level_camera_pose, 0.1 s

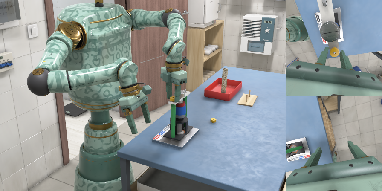R -18 570 1151, 26 96 -15, -51 1 -86, 85. L 114 541 1341, 0 100 0, 59 0 -81, 38. Base. Camera 753, -1 37 93, 100 2 0
R496643538526596485449501414085 L528635585500600500559500419038 B500500500

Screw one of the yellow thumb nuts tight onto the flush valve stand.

L529635585500600500559500419038
